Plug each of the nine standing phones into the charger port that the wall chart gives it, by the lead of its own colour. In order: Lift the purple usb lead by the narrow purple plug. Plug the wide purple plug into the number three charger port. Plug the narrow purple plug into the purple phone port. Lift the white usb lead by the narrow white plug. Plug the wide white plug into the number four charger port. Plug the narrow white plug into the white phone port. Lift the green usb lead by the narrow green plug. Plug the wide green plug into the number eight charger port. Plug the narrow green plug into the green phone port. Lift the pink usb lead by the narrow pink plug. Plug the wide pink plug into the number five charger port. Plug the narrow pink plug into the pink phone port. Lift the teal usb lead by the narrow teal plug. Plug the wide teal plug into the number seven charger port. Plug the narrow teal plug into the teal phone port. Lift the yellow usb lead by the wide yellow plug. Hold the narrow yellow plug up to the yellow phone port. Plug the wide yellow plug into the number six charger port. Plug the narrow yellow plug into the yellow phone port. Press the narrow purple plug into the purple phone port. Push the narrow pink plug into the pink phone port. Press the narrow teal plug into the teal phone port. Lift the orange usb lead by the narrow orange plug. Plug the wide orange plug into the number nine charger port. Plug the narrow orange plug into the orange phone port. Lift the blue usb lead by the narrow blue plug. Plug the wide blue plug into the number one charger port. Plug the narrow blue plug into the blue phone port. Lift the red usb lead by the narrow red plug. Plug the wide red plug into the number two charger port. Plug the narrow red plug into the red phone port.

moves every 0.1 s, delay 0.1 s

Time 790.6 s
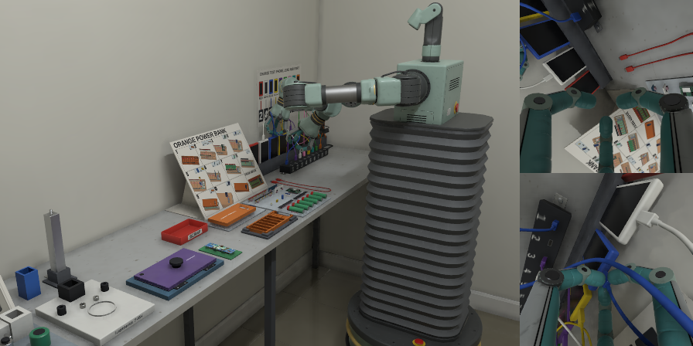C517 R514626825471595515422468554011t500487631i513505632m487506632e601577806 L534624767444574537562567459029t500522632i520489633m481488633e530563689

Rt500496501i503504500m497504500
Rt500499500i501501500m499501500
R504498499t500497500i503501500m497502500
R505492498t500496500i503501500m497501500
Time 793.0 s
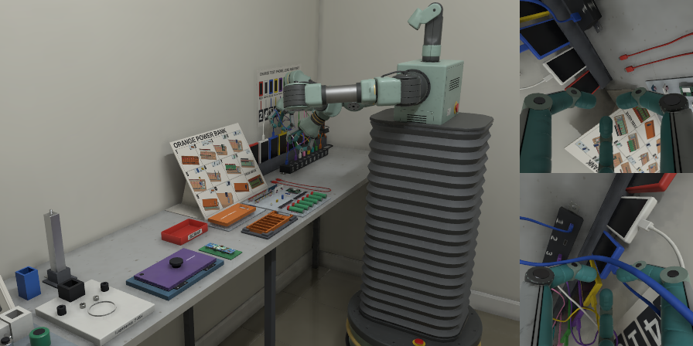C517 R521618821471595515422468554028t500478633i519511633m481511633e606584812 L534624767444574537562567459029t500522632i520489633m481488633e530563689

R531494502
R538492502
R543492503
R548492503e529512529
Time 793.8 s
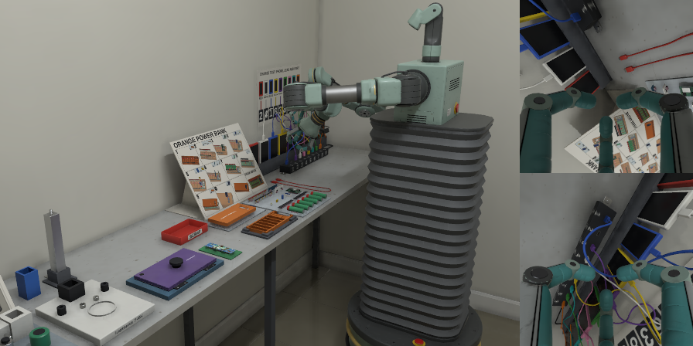C517 R549614823469594516423465553034t500474633i522512633m479512633e629592832 L534624768444575537562567459029t500522632i520489633m481488633e530563689

R558497493514501517500
R551498492516501520500
R541498491515500519500e541530504
R527498493511500514500
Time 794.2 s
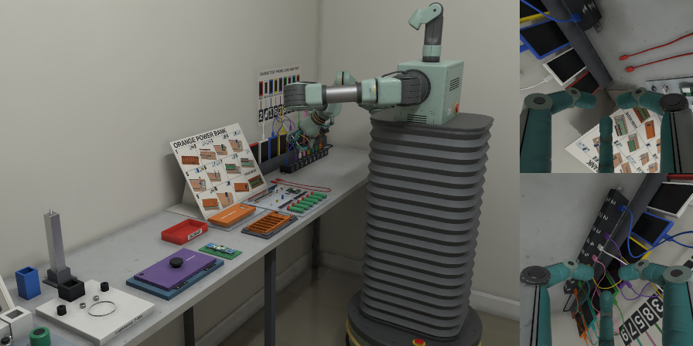C517 R568612821452582531432442546036t500474633i522512633m478513633e647599840 L534624768444574537562567459029t500522632i520489633m481488633e530563689

hold
R505498499
hold
R501499499500500500500
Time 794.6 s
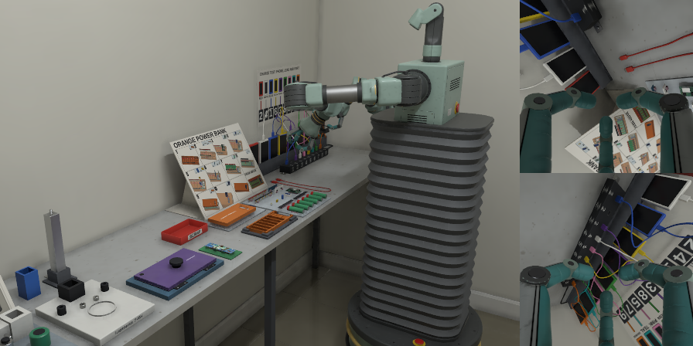C517 R572612820444574537438433541036t500474633i522512633m478513633e650603839 L534624768444575537562567459029t500522632i520489633m481488633e530563689

hold
hold
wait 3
R500499498
hold
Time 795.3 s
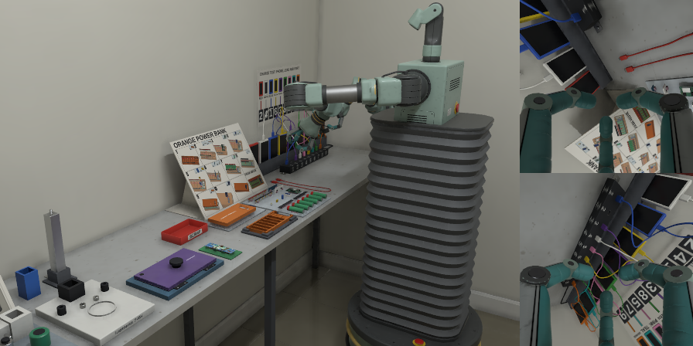C517 R572612820444574537438433541036t500474633i522512633m478513633e650603839 L534624768444574537562567459029t500522632i520489633m481488633e530563689

R500499498
hold
hold
R501498499 L500499500496506502500t500499500i499500500m501501500
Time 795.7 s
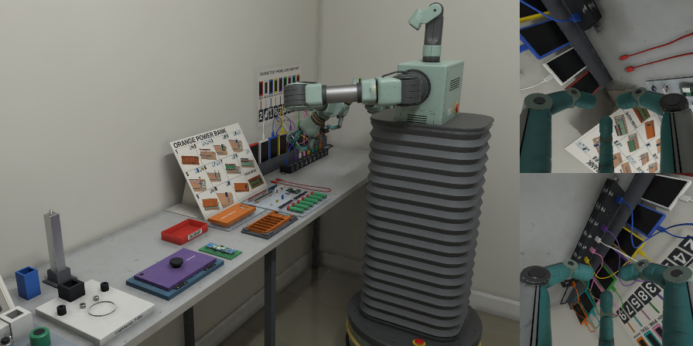C517 R572612820444574537438433541036t500474633i522512633m478513633e650603839 L534624768444574537562567459029t500522632i520489633m481488633e530563689

L499499500491513505500t500497499i496502498m504503498
R500497499 L497499501484522508500t500499500i499500500m500501500
R500497500501500501500 L496499502479529510500m500501500e500483503
R500497500 L495499503476533511500i501500501m499499501
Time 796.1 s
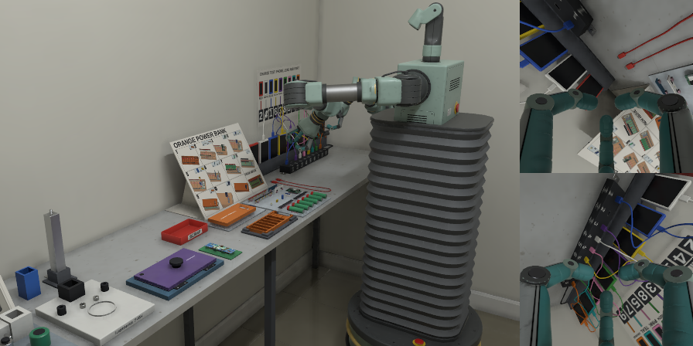C517 R572612820444574537438433541036t500474633i522512633m478513633e650603839 L533625768446576537545563436026t500521632i518489632m482490632e530560689

L495499504475535511500
R501497500500500501500 L495500503475536511500
R500497500501500501500 L494500503476537511500
R500497500 L495502503476537511500
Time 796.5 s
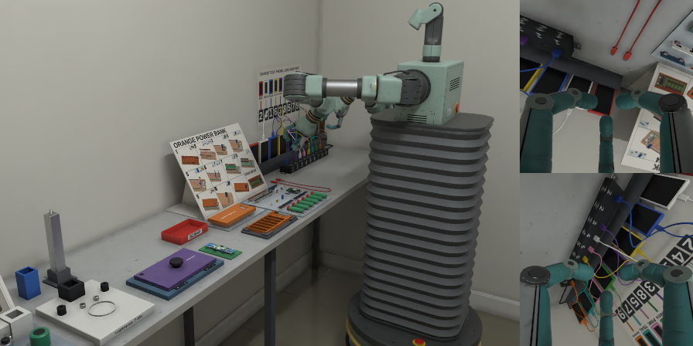C517 R572612821443573537439432541036t500474633i522512633m478513633e650603839 L531625770451580535503542409027t500521632i519489633m482489633e530553690

R500497500501500501500 L494502504477537511500
R500497500 L494503504477537510500
R500496500500500502500 L494504504477538510500
R500496500 L495505503478539509500
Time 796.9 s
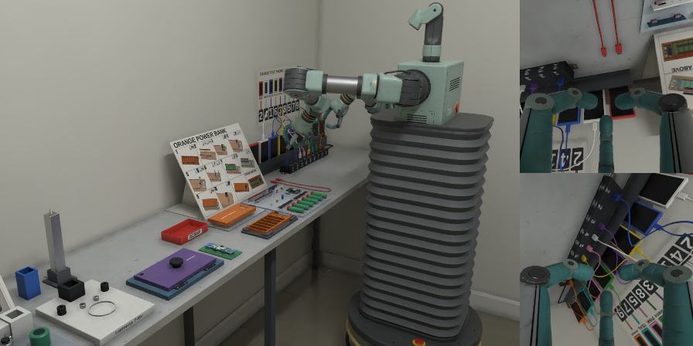C517 R571611821442573538440431540036t500474633i522512633m478513633e650603838 L529627771456584533458514410027t500521632i519489633m482489633e531549692

R500496500501500501500 L494505503479539509500
R500497500501500501500 L494506504479539508500
R500496500501500501500 L493508504479540508500
R500497501501500502500 L493510505480540506500
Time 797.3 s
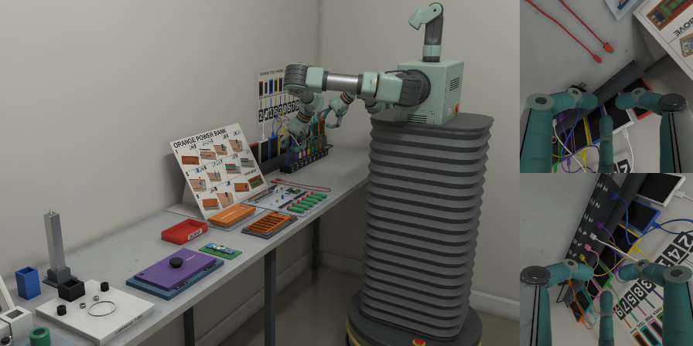C517 R571611821441571538441430540036t500474633i522512633m478513633e650604838 L526630773463588530421488440027t500521632i519489633m482489633e531547694

R500496501 L492512505480540505500
R499495502502500502500 L490517506481540502500
R499494501502500502500 L488524508481539498500
R499495501 L485537509482528492500
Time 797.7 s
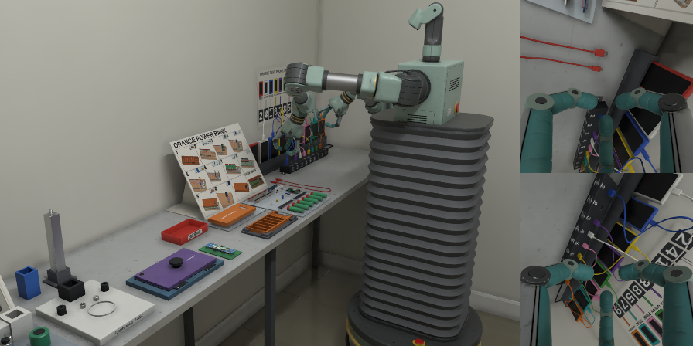C517 R570609822440569540442428538036t500474633i522512633m478513633e651604838 L523636775474593524404476487027t500521632i519489633m482489633e532548698

R500496500501500502500 L485549510483516487500
R500498500 L488550509487506487500
L493542506490502490500
R501498499500500500500 L497525502495500494500
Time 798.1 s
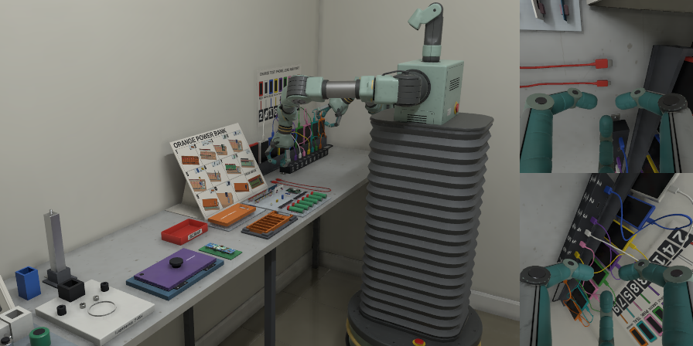C517 R570609823439568540443427538036t500474633i522512633m478513633e651604838 L519653778490599509401490504027t500521632i519489633m482489633e536562710

hold
hold
L501498499500500501500
hold
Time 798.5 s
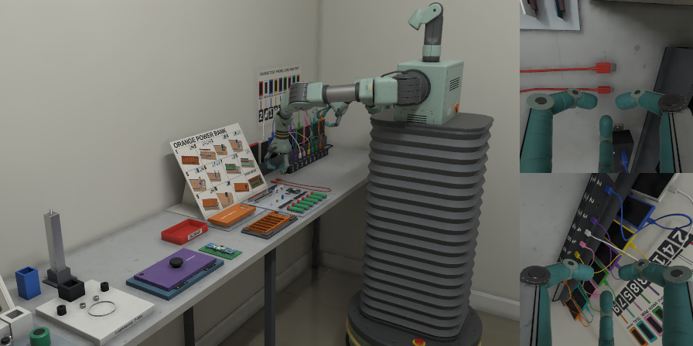C517 R570609822439568540443427538036t500474633i522512633m478513633e651604838 L518656778493599508400492504027t500521632i519489633m482489633e537565712

hold
L499511499496502497500
L498522498494504494500
L499529498493505493500
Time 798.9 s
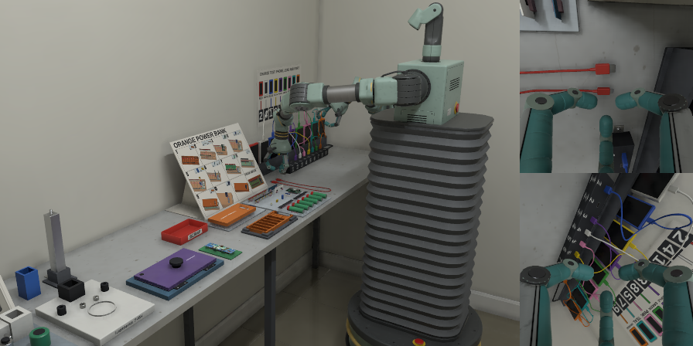C517 R570609823439568540443427538036t500474633i522512633m478513633e651604838 L518659778495600504400495506027t500521632i519489633m482489633e539569715

L500526498496503495500
L501520498498502498500
L501514498
L501508498
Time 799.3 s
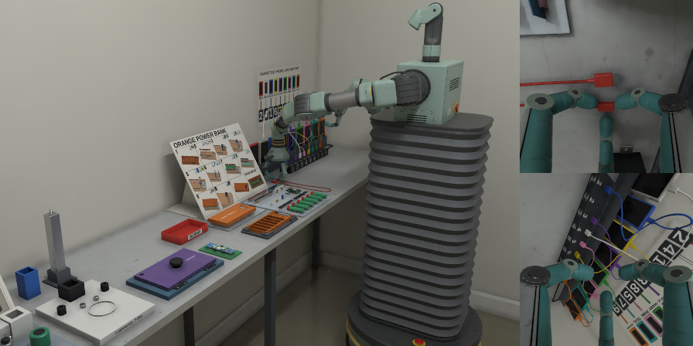C517 R570609823439568540443427538036t500474633i522512633m478513633e651604838 L518668778500600500400500510027t500521632i519489633m482489633e542577719

hold
hold
Lt500496500i496502500m503502500
Lt500495500m504503500
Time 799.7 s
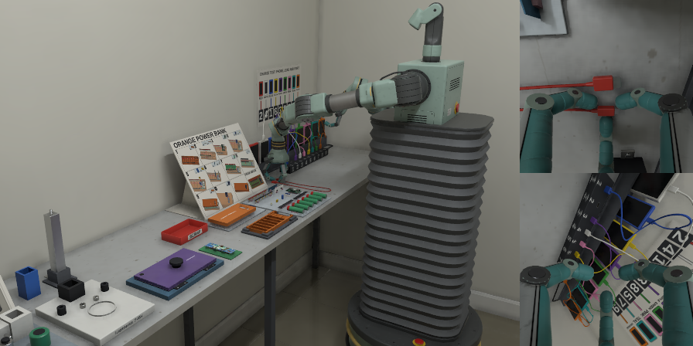C517 R570609823439568540443427538036t500474633i522512633m478513633e651604838 L518669778500600500400500510026t500521632i518490632m482489632e543578719

Li496502500
Lt500496500i496502500m504502500
Lt500497500i496502500m504502500
Lt500500499i498501499m502501499
L501500498t500497497i494503495m507504495
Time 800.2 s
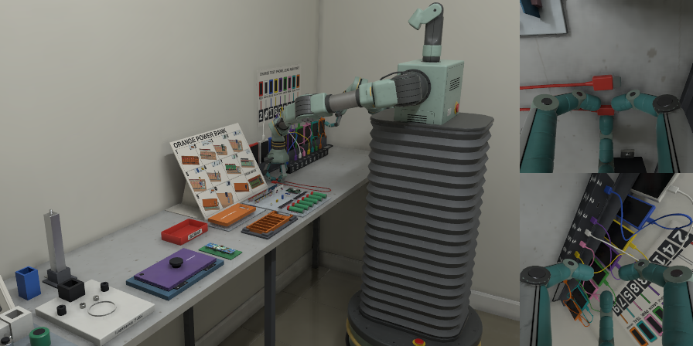C517 R570609823439568540443427538036t500474633i522512633m478513633e651604838 L518668778500600500400500510017t500516633i514492633m486492633e543578719

Lt500493494i489506491m511507491
Lt500491494i488507491m512507491
Lt500492495
hold
hold
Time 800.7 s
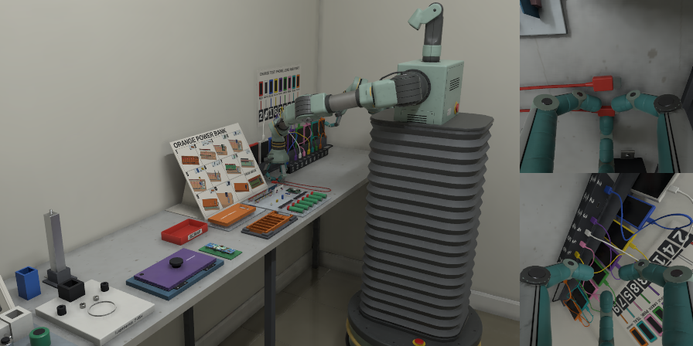C517 R570609823439568540443427538036t500474633i522512633m478513633e651604838 L518669778500600500400500510016t500516631i514492631m486492631e543578719

L501495499
L501489499e499492502
L501477498501500501500
R501498497 L501465498502500503500
L501452497505500507500
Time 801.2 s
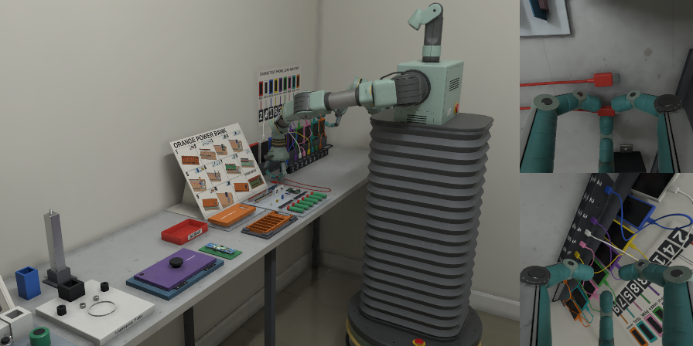C517 R570609823439568540443427538036t500474633i522512633m478513633e651604838 L518663778498600501400498510015t500516632i514492631m486492631e540572717

R500498496 L501443496507500511500
R500498495e498500499 L502435495510499516500e485442471
R500498495e496501497 L502430495512499519500e489438470
R500498494 L503425494515499522500
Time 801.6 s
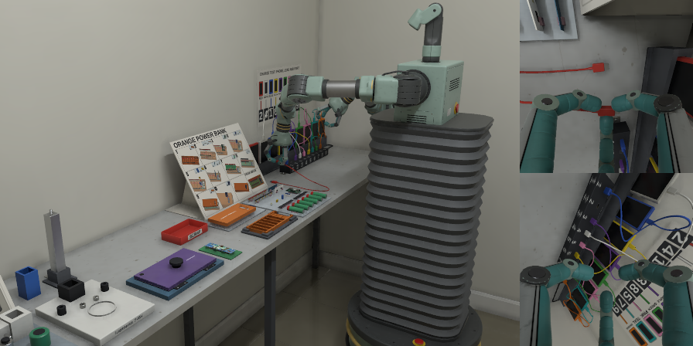C517 R569609822439568540443427538036t500474633i522512633m478513633e650604838 L517642777481597512402480508015t500516632i514492631m486492631e534552707

R500499494 L503423494517500524500
R499499493 L503422493518500527500
R499498492 L503422494519500528500
R499498492 L503422494519499528500
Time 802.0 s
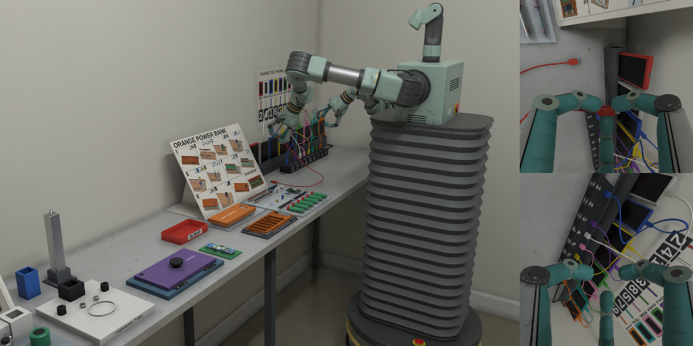C517 R569609820439568540443427538036t500474633i522512633m478513633e648605837 L517614775452582531414450500015t500516632i514492631m486492631e534533695

R499498492 L502422494520499528500
R499498492 L501422494521499530500
R499498491 L500423494522500533500
R499499490 L500424494523500534500
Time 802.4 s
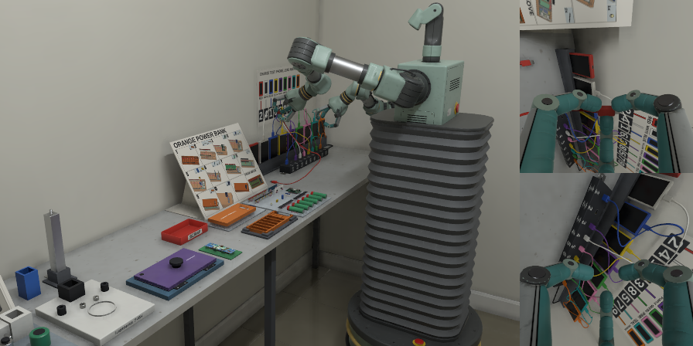C517 R568609817439568540443427538036t500474633i522512633m478513633e646605836 L516586774428550548437424484015t500516632i514492631m486492631e535524688

R498499489 L500424494523500534500
R497498487 L500424494522499532500
R496498484 L500424495519499528500e501495494
R496498480e483494494 L501427496513499520500e506483491
